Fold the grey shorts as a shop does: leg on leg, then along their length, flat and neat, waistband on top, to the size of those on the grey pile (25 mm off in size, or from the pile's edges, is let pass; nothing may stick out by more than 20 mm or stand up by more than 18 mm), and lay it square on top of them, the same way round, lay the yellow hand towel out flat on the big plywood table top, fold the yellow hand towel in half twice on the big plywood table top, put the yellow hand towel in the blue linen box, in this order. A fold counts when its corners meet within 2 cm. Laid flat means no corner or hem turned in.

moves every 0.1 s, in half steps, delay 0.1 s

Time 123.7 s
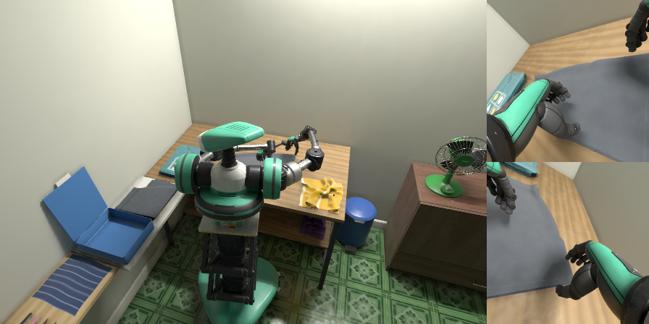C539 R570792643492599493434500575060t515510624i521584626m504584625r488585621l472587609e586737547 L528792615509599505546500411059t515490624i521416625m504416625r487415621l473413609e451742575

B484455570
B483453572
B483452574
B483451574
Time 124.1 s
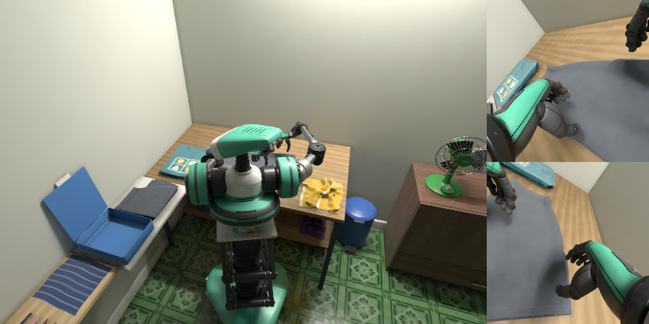C539 R555792651494599492420500559060t515510624i521584626m504584625r488585621l472587609e591737560 L520792614508599507564500423059t515490624i521416625m504416625r487415621l473413609e453742559

B483452573
B484454570
B485457566
B486460560
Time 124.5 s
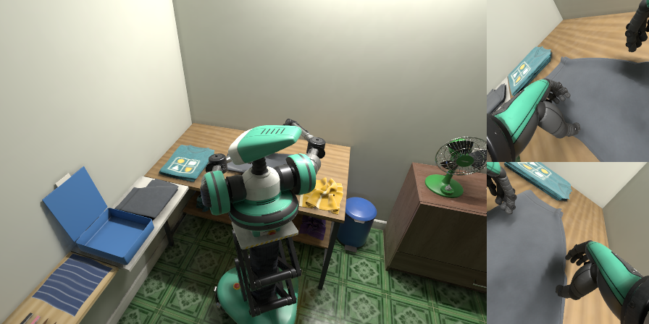C539 R540792656496599491409500542060t515510624i521584626m504584625r488585621l472587609e593737575 L513792613507599508578500438059t515490624i521416625m504416625r487415621l473413609e459742545

B487465554
B488470547
B490475539
B493481529
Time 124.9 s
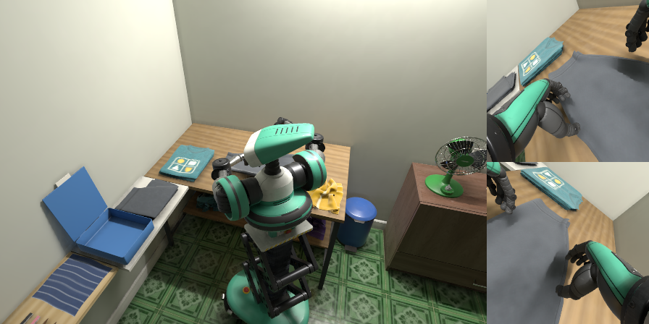C539 R529792657497599490404500528060t515510624i521584626m504584625r488585621l472587609e593737584 L508792611505599509586500450059t515490624i521416625m504416625r487415621l473413609e464742536

B495487519
B497494510
hold
hold
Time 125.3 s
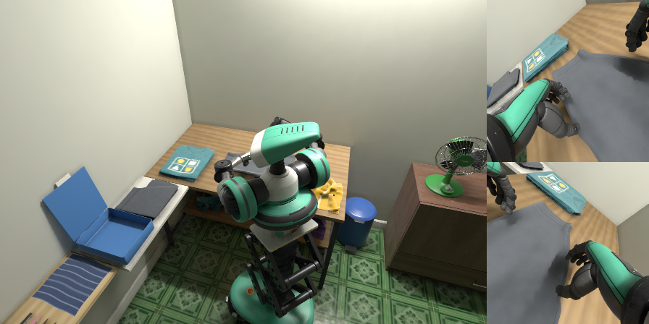C539 R526792657497599490403500525060t515510624i521584626m504584625r488585621l472587609e593737587 L507792610505599509588500453059t515490624i521416625m504416625r487415621l473413609e466742533

hold
hold
R503508500 L503506500
R500516500 L501516501
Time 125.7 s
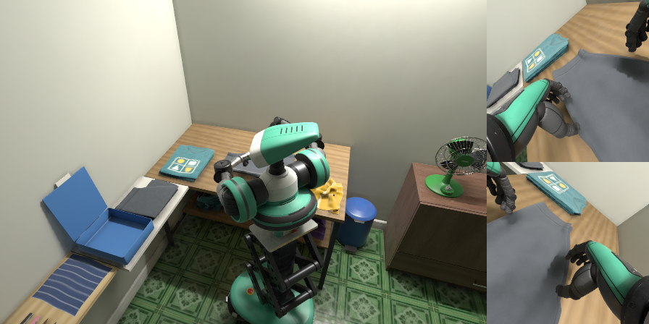C539 R526793657497599490403500525060t515510624i521584626m504584625r488585621l472587609e593737587 L507792610505599509588500453059t515490624i521416625m504416625r487415621l473413609e466742533

R499526499 L501526501
R499532499 L501532501
R500540500 L501538501
R501544499 L503540503
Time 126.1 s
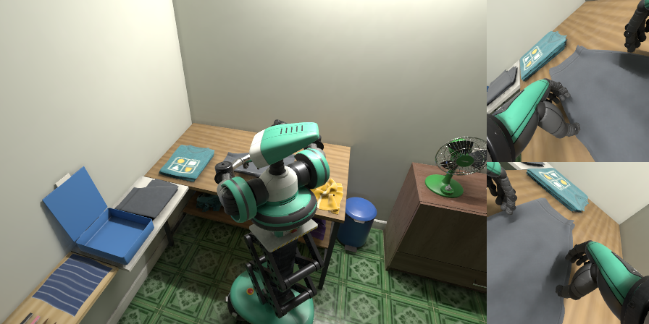C539 R526800657497599490403500525060t515510624i521584626m504584625r488585621l472587609e591740586 L507799611505599509588500453059t515490624i521416625m504416625r487415621l473413609e467746533

R500542500 L503540500
R500536500 L503536500
R500528500 L503528500
R501520499 L501518501
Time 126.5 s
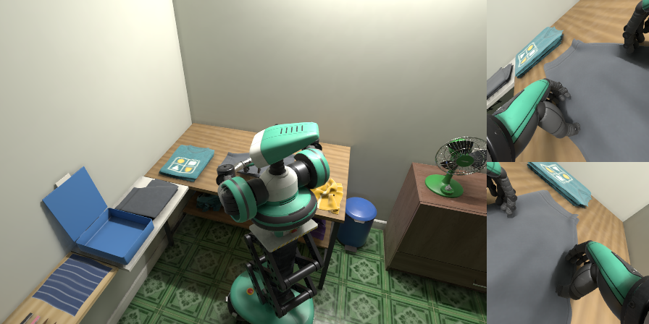C539 R526808657497599490403500525060t515510624i521584626m504584625r488585621l472587609e589744586 L508807611505599509588500453059t515490624i521416625m504416625r487415621l473413609e469749532

R501510499 L500510500
hold
hold
Lr500500501
hold
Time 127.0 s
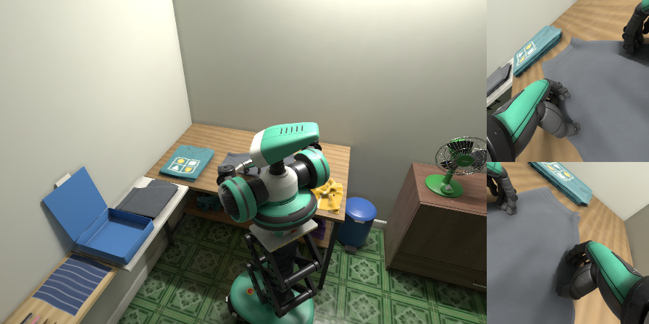C539 R526809657497599490403500525060t515510624i521584626m504585625r488585621l472587609e589745586 L508808611505599509588500453059t515490624i521416625m504416625r488415622l473413609e470750532

hold
R497500500
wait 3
R500500500 L500500500
R500502500 L500502500
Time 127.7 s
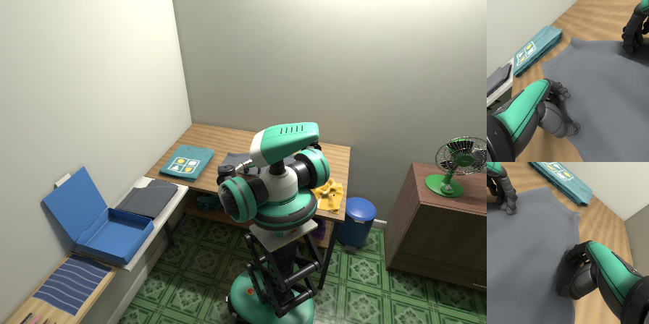C539 R525809657497599490403500525060t515510624i521584626m504585625r488585621l472587609e588745586 L508808611505599509588500453059t515490624i521416625m504416625r488415622l473413609e470750532

R499506499 L500504500r500500499
R500506497 L500504500
R501506499 Lr499500500
R501508499 L500504500
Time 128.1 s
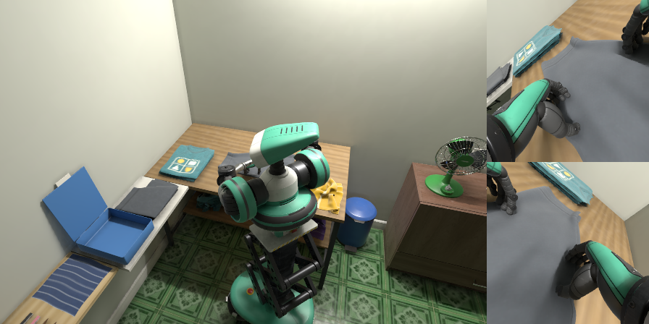C539 R525810657497599490403499525060t515510624i521584626m504584625r488585621l472587609e588745586 L508809611505599509588500453059t515490624i521416625m504416625r488415621l473413609e470750532

L500504500500502500500
R500506500499500499500t501500500 L500504500
L500504500500500500500
R500508497
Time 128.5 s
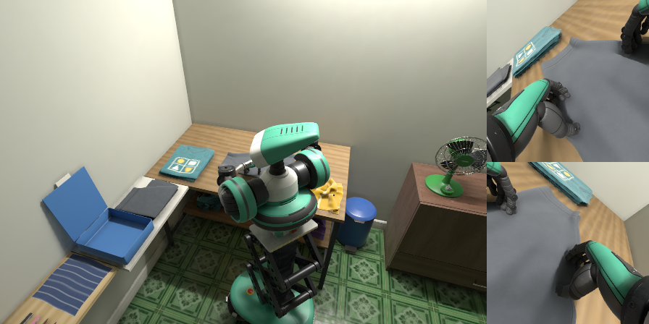C539 R525810657497599490403499525060t515509624i521584626m504584625r488585621l472587609e588745586 L508809611504599509588501452059t515490624i521416625m504416625r487415621l473413609e470750532

R500508497 L500506500
Ri500501499
hold
Rt501500500
hold
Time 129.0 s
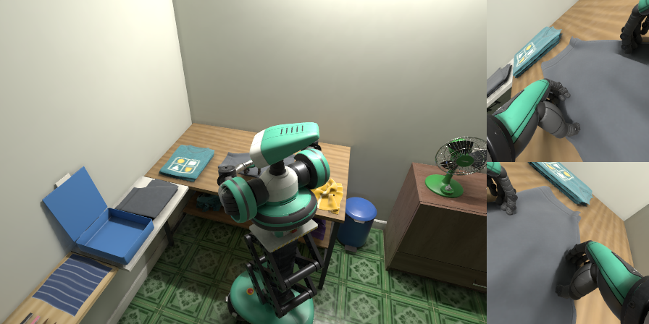C539 R525810657497600491403499525060t515509624i521585625m504584625r488585621l472587609e588745586 L508809611504599509588501452060t515491625i521416625m504416625r487415621l473413609e470750532

Ri500500501 Lt500501501
Lr500499500
Rt500505500i500494500m500495501r500495500l500494500 Lt500495500i500505500m500505500r500505500l500506500
Ri500496500 Lt500497500
Rt500505500i500495500r500495500l500495500 Lt500497499i500505500m500505500r500505500l500505500
Rt500505500i500495500m500495500r500495500l500495500 Lt500496500i500505500m500505500r500505500l500505500
Ri500495500m500495500r500495500l500495500 L501506501i500505500m500505500r500505500l500505500
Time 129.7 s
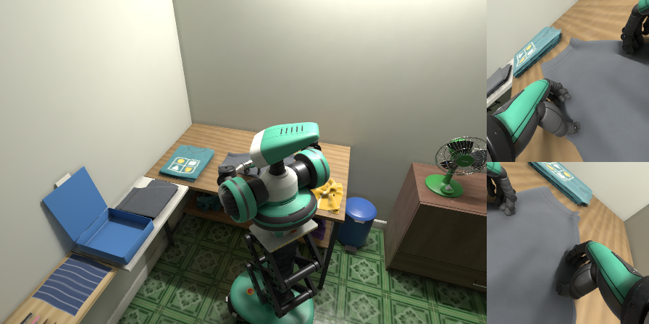C539 R525810657496600491403499525053t515513624i521579626m504581625r488579621l472580609e588746586 L508809611504599509588501452053t515488624i521421625m504419625r488420621l473419609e470750532

Rt500504500i500495500m500495500r500495500l500495500 Lt500495500i500505500m500505500r500505500l500505500
Rt500505500i500495500m500495500r500495500l500495500 Lt500495500i500505500m500505500r500505500l500505500
Ri500495500m500495500r500495500l500495500 Li500505500r500505500l500505500
Rt500505500i500494500r500495500l500495500 Lt500495500i500505500m500504500r499505500l500505500
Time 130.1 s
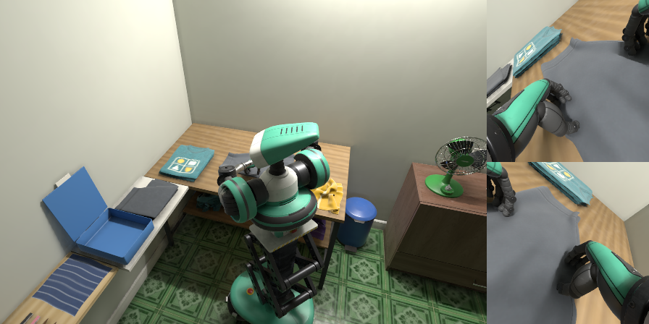C539 R525810657497599491403499525045t515515625i521574626m504577625r488573621l472573609e588746586 L508809611504599509588501452045t515485625i521427626m504424625r488425621l473426609e470750532

Rt500505500i500494500m500496501r500495500l500495500 Lt500494500i500506500m500504501r499504500l500505500
Rt500506500i500494500m500496501r500495500l500495500 Li500506500m500504501r500505500l500505500
Rt500506500i500494500m500495501r500495500l500495500 Lt500493500i500506500m500505501r500505500l500505500
Rt500507500i500494500m500495500r500495500l500495500 Lt500493500i500506500m500505500r500505500l500505500
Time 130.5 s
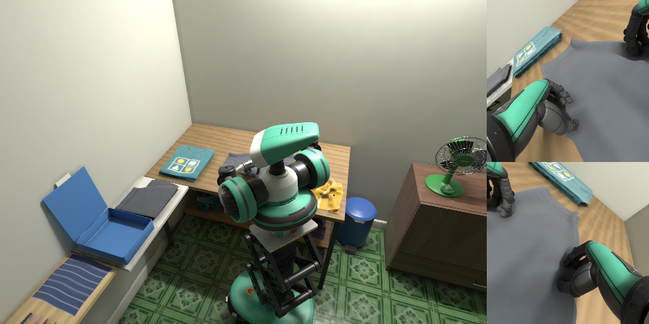C539 R525810657497599491403499525036t515519625i521567626m504573625r488567621l472567609e588745586 L508809611504599509588501452037t515482625i521433626m504427626r487431621l473433609e470750532

Rt500507500i500493500m500494500r500495500l500495500 Lt500493500i500506500m500506500r500505500l500505500
Rt500507500i500493500m500495500r500495500l500495500 Lt500492500i500507500m500506500r500505500l500505500
Rt500508499i500493499m500495500r500495500l500495500 Lt500492499i500507499m500505500r500505500l500505500
Rt500509499i500492499m500495500r500495500l500495500 Lt500491499i500507499m500505500r500505500l500505500
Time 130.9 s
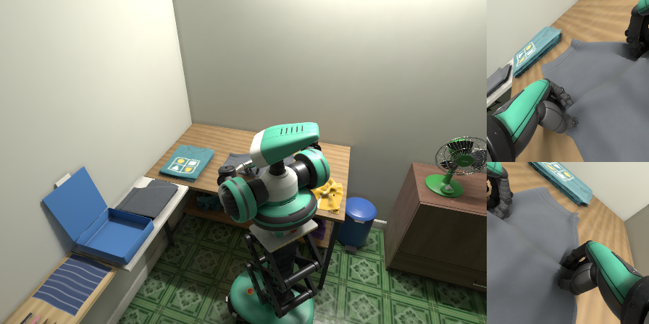C539 R525810657497599490403499525025t515524625i521560626m504567625r488561622l472560609e588745586 L508809611504599509588501452025t515477625i521440626m504433625r487436622l473439609e470750532

Rt500508499i500493499m500495500r500495500l501495500 Lt500491499i500507499m500505500r500505500l500505500
Rt500507499i500493499m500495500r500495500l501495500 Lm500505500r500505500l500505500
Rt500507499i500493499m500495500r500495500l500495500 Lt500493500i500506500m500505500r500506500l500505500
Rt500502500i500493499m500495500r500494500l500495500 Lt500492499i500506499m500505500r500506500l500505500
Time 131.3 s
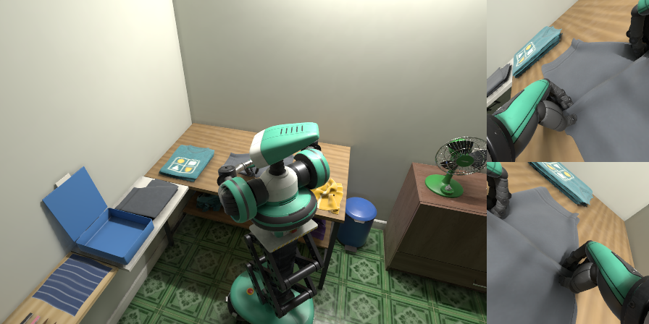C539 R525810657497599490403499525015t515529625i521555626m504562625r487555622l473554609e588745586 L508809611504599509588501452014t515471625i521446626m504439625r487441622l473445609e470750532

Ri499498499m500495500r500494500l500496500 Lt500496499i500507498m500505500r500506499l500505500
Rt500502499m500495500r500494499 Lm500505500r500506499
Rm500494500 Li499502500m500505500r500506500
R504510501l500499500 Lm500505500r500505500
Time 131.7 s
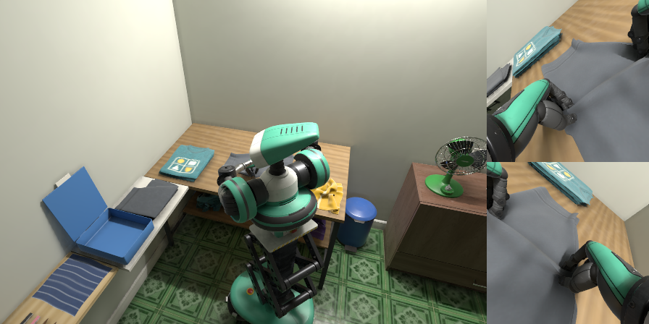C539 R525810657497599490403499525013t515527625i521552626m504558626r487549622l472550609e588745586 L508809611504599509588501452009t515471625i522449626m504444625r487448622l472451609e470750532

Rt501512498i500494498m500498499 Lm500505500r500504500
Rt502525493i499487495m500496497 Lm500506499
Rt504537485i498481491m500492495 Lt501483496i499508497m500504498
R503508500t504539483i498478490m500492496 L504506498t502470490i499515494m500507496
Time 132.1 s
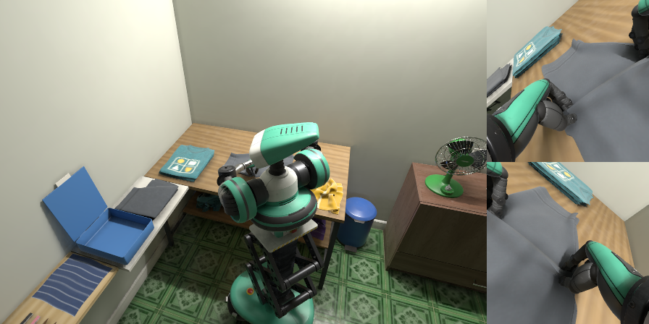C539 R525810657497599490403499525008t515530625i520550626m504556625r487548622l472549609e588745586 L508809611504599510588501452008t515471625i521449626m504447626r487452622l472451609e470750532

Lt504461482i498521490m500509494
Lt504463482m501509495
Rt504537483i497477489m501491496 L500506500t503463482m501508496
Lt503463482i496522489
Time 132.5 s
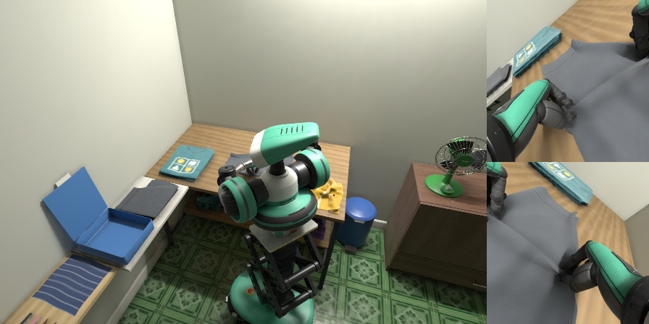C539 R525810657497599490403500525006t516532624i521551626m504555624r487548622l472549609e588745586 L508809611505599509588501452001t516466625i522449626m504450624r487451622l472451609e470750532

Lm500508496
L500508500
hold
L500506500
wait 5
R500504500 L499502501
R500498500 L499498501
R501490501 L500490500
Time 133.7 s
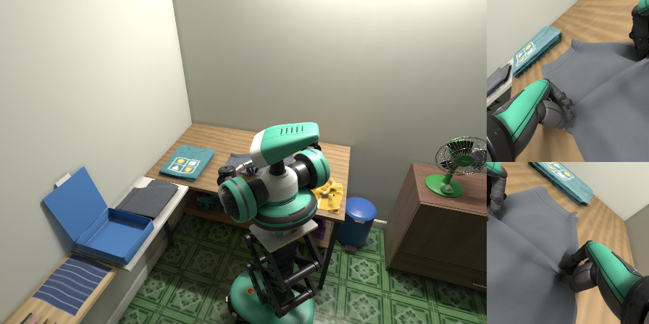C539 R525810657497599490403500525006t515532624i522551626m505554624r487548622l472549609e588745586 L508809611505599509588500452001t516466625i522449626m504450624r487452622l472451609e470750532

R501482501 L500482500
R500474500 L499474499m501509496
R500468500 L499468499
R500466500t505536483 L500466500
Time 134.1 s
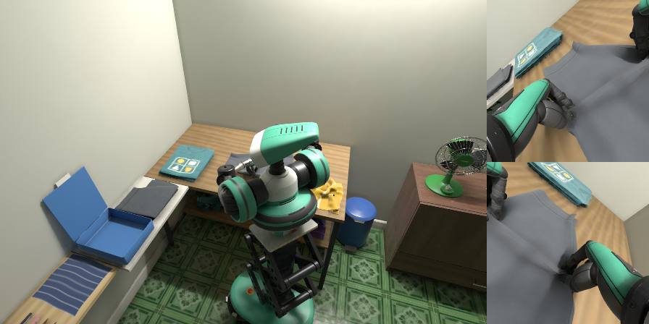C539 R525806657497599490403500525005t515533624i522552626m505554624r487548622l472549609e590743586 L508805611505599509588500452001t516466625i522449626m504450624r487452622l472451609e469748532

R500466500 L500466500
R501468501 L500468500
R500466500 L500468500499500499500
R500470500 L499472499
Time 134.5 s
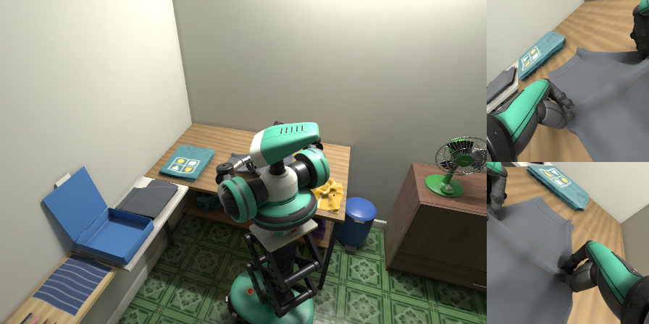C539 R526799657497599490403500525005t515533624i522552626m505554624r487548622l472549609e592741586 L508798611505599509588500452001t516466625i522449626m504450625r487452622l472451609e468746533

R500476500 L499476499
R500482500 L500482500
R500486500 L501488499
L501494499
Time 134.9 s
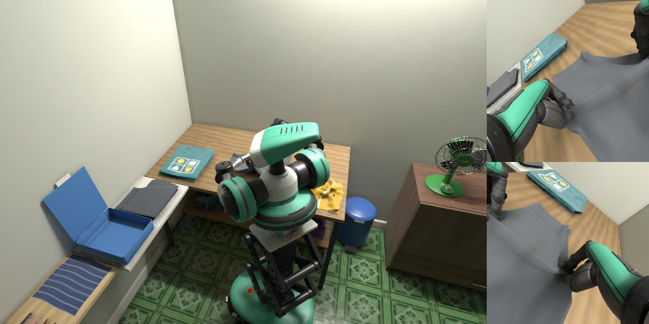C539 R525794657497599490403500525005t515533624i522552626m505554624r487548622l472549609e592739586 L508793611505599509588499453001t516466625i522449626m504450625r487452622l472451609e468744533

hold
hold
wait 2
R500492500 L499492499
R500486500 L499486499e497488503
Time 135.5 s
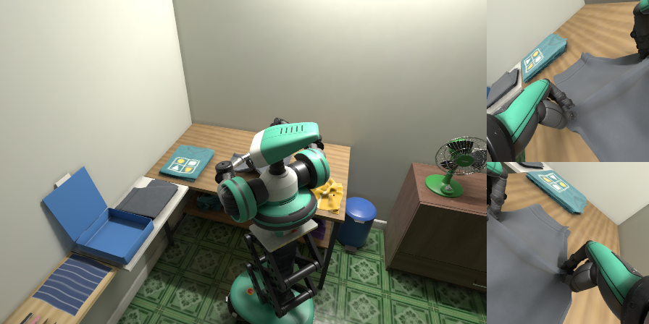C539 R525793657497599490403500525005t515533624i522552626m505554624r487548622l472549609e592739586 L508792611505599509588500452001t516466625i522449626m504450625r487452622l472451609e467744533

R501478499 L501478499e497482503
R501474499 L501474499e496474504
R501464499 L501466499e496468504
R499458499 L499460499e496468504
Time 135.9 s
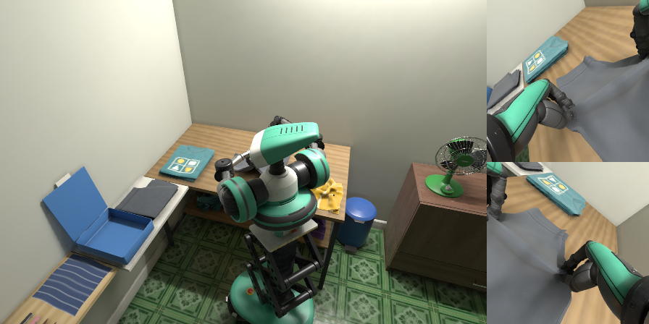C539 R526788657497599490403500525005t515533624i522552626m505554624r487548622l472549609e593737587 L508787611505599509588500452001t516466625i522449626m504450625r487452622l472451609e467739534

R500456497 L500456497e496466504
R500458497 L500456497e499462504
R501458499 L501456499e499464501
R501456499 L501456499e499462501
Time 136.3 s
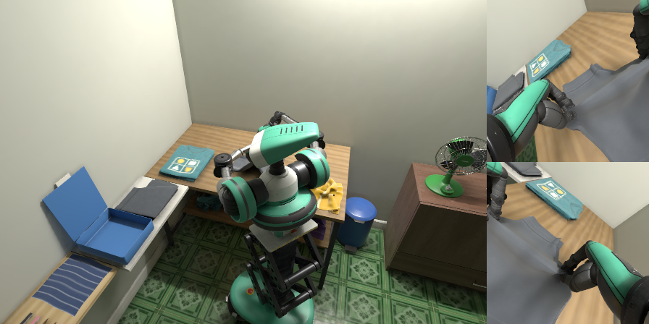C539 R526779657497599490403500525005t515533624i522552626m505554624r487548622l472549609e594733587 L508778611505599509588500453001t516466625i522449626m504450625r487452622l472451609e466731535

R501458499 L501458499e497462500
R501456499e497478503 L500456500t503463482e500466500
R500456500e496476502 L501456499e501472499
R500456497 L501456499e504468498
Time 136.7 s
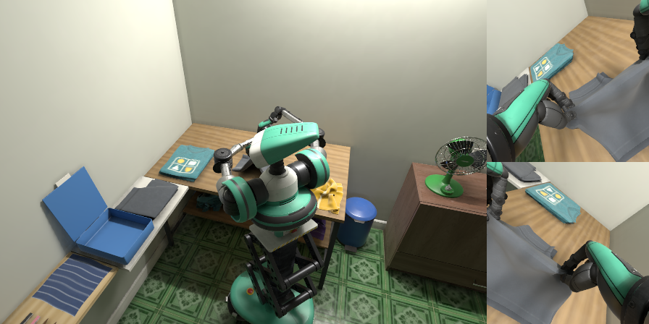C539 R526770657497599490403500525005t515533624i522552626m505554624r487548622l472549609e594729587 L508769611505599509588500452001t516466625i522449626m504450625r487452622l472451609e466724535

R501458496499500499500 L500456497e500466497
R501456499 L500456497e504464498
R500458497 L501458499
R499456499 L501456499e504470496
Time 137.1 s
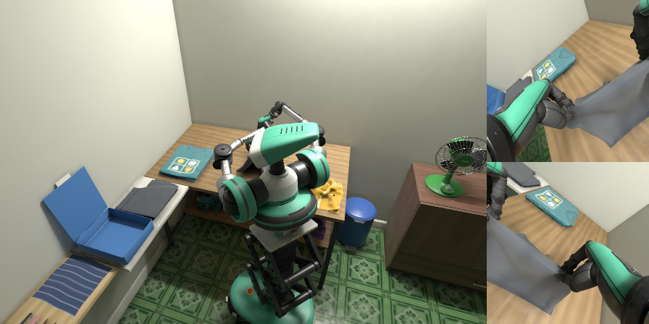C539 R526761656498599489403500525005t515533624i522552626m505554624r487548622l472549609e594726587 L509760610505600509588500452001t516466625i522449626m504450625r487452622l472451609e467717534

R500458497 L500456497e507462496
R501456499 L500456497e507466496
R501454499 L501456499e507474496
R501458499 L501458499e508470494
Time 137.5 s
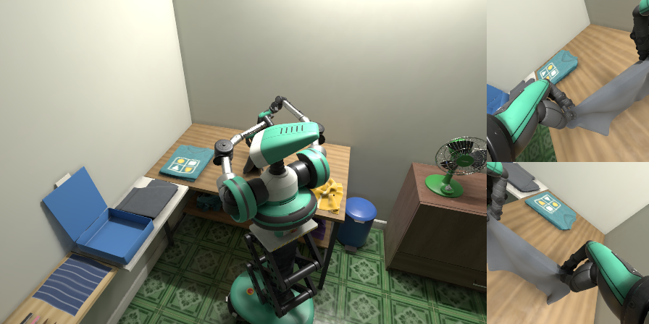C539 R526752656498599489403501525005t515533624i522552626m505554624r487548622l472549609e592722587 L509751610505600508588500452001t516466625i522449626m504450625r487452622l472451609e468711533

R500456497e493486499 L501454499503498500500e508462491
R500458497e490484499 L500456497e507468493
R500464497e490484499 L500464497500500500500
R500466497e492480500 L500468500
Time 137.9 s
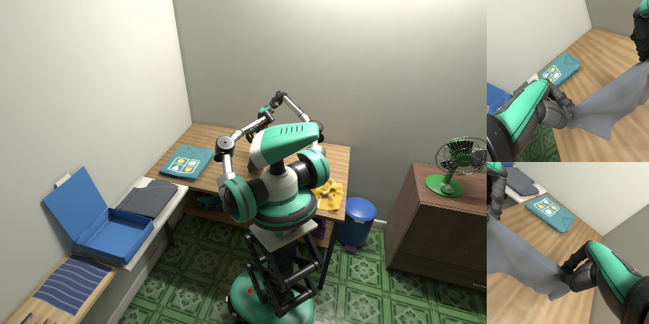C539 R526744656498599490403500525005t515533624i522552626m505554624r487548622l472549609e590718587 L509743610505599510588500453001t516466625i522449626m504450625r487452622l472451609e470704532

R501478499 L501476499
R500482500 L501482499
hold
hold
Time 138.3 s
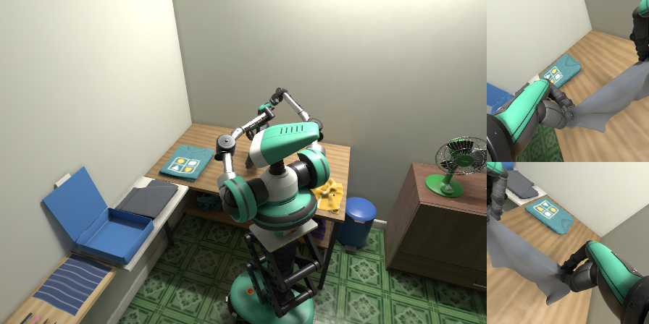C539 R526740656498599489403501525005t515533624i522552626m505554624r487548622l472549609e589717587 L509739610505599509588500453001t516466625i522449626m504450625r487452622l472451609e471703531

R501498499
hold
hold
hold
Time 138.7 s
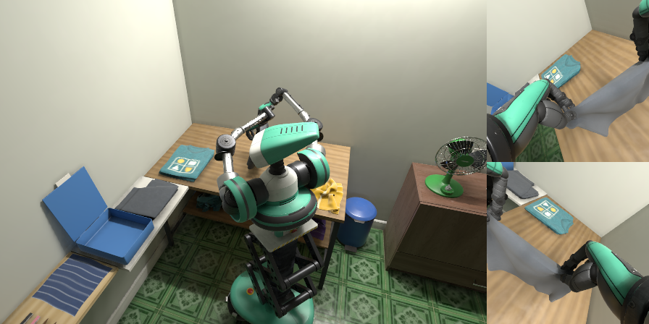C539 R526740656498599489403501525005t515533624i522552626m505554624r487548622l472549609e589717587 L509739610505599509588500453001t516466625i522449626m504450625r487452622l472451609e471703531

hold
hold
L499496499
hold
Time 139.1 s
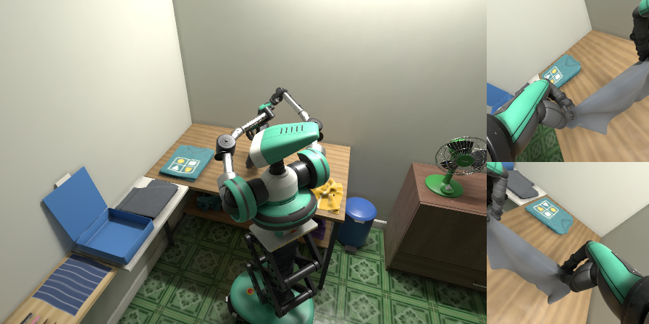C539 R526740656498599489403501525005t515533624i522552626m505554624r487548622l472549609e589717587 L509739610505599509588500453001t516466625i522449626m504450625r487452622l472451609e471703531

hold
L500498497
hold
hold
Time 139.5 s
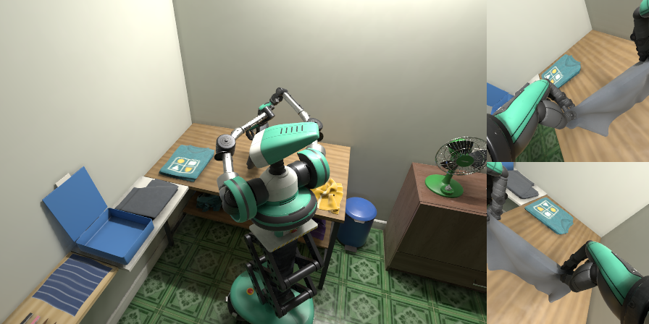C539 R526740656498599489403501525005t515533624i522552626m505554624r487548622l472549609e589717587 L509739610505599509588500453001t516466625i522449626m504450625r487452622l472451609e470703531

hold
hold
hold
hold
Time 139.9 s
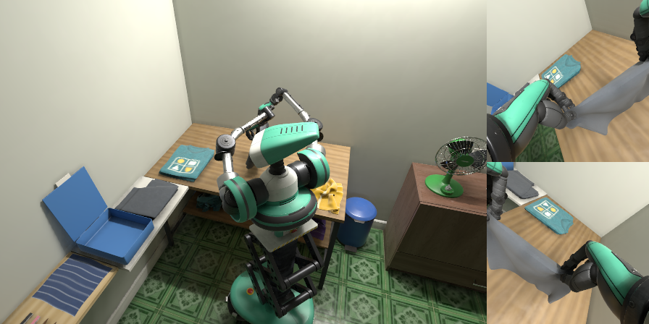C539 R526740656498599489403501525005t515533624i522552626m505554624r487548622l472549609e589717587 L509739610505599509588500453001t516466625i522449626m504450625r487452622l472451609e470703531

hold
R496496496501502501500 L493496499501502501500
R491496495501504501500 L486496498501504501500
R487496490501506501500 L477496498501506501500
R481494488503508503500 L472496498501510501500
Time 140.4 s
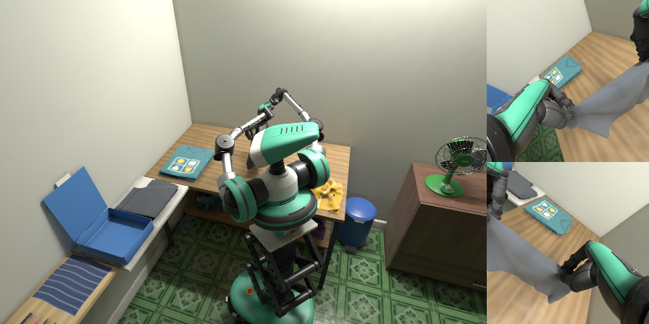C539 R526740655497599490403500526005t515533624i522552626m505554624r487548622l472549609e590717587 L507739610504599510588501452001t516466625i522449626m504450625r487452622l472451609e469703531

R478494485504512504500 L463494498503512503500
R475492482503514506500 L456492497506514503500
R474492481503514506500 L453492497506514503500
R471492481503514506500 L453492497504514504500
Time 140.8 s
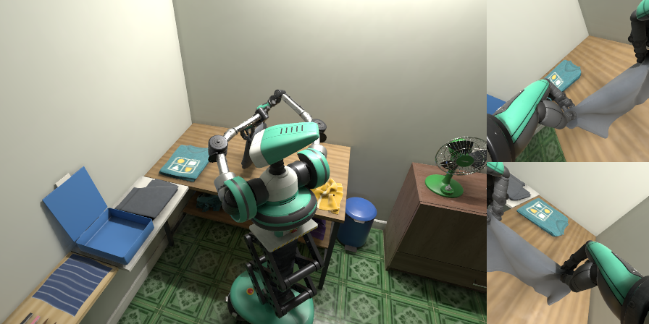C539 R520739652493599492406496535004t514533624i522552626m505554624r487548622l472549609e596718586 L499738610503599512582504443001t516466625i522449626m504450625r487452622l472451609e457702528

R471494481504514504500 L453492497504514504500e453496480
R474492481503514506500 L453494497503516503500t503463482e451494476
R474492481503516506500 L455492498503516503500
R473492480503516506500e511492497 L456490497504514504500
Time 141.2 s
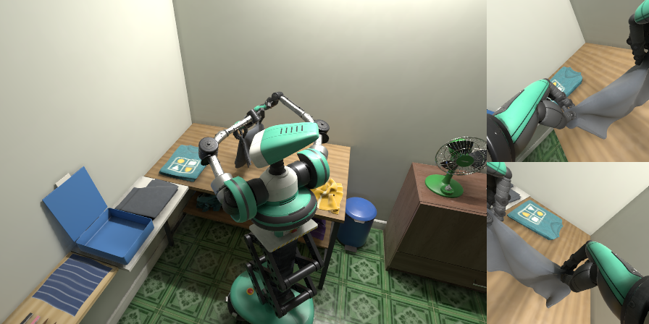C539 R515738649490599495410493543004t513533624i522552626m505554624r487548622l472549609e598719585 L490737609502599514576508436001t517466625i522449626m504450625r487452622l472451609e449702524

R473492480504514504500e508490497 L455492496504514504500
R474490481504514504500e506490497 L453494497506514503500
R473492482503514506500 L453494497506514503500
R473492482503514506500 L453492497504514504500
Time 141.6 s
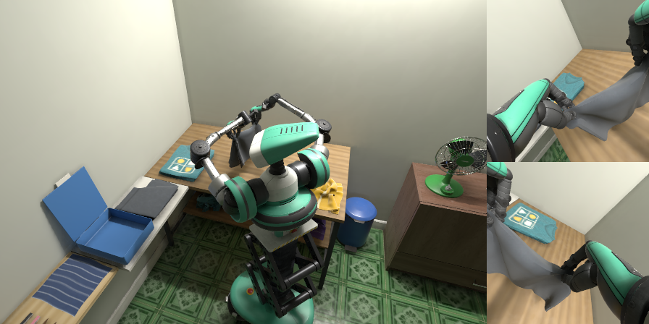C539 R508736644485599499417488554004t512534624i522551626m505554624r487548622l472549609e601717584 L479735609501598518568512428001t517466625i522449626m504450625r487452622l472451609e438702517

R473496480504514504500m500491496 L453496497503516503500
R471492481504514504500 L455492498504516504500
R473492482503514506500 L455492498504514504500
R473492482503516506500 L455492498506514503500
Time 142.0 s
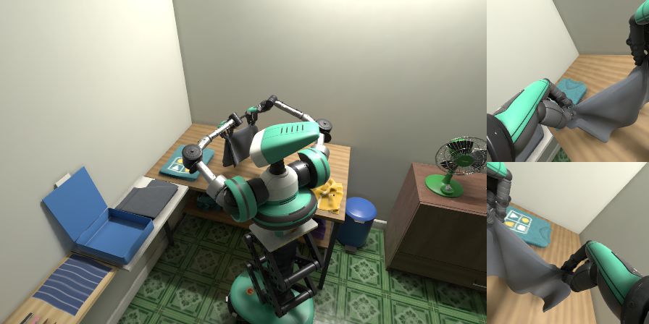C539 R502735640482598504423484562003t511535624i522550626m505555625r487549622l472549609e601716584 L469734609500598521559517421001t517465625i522449626m504450625r487452622l472451609e430704511

R474492481504516504500 L453492497506514503500
R473492480504514504500t508535484 L453492497504514504500
R471492481504514504500 L453492497504516504500
R473492482504514504500 L455494498504516504500
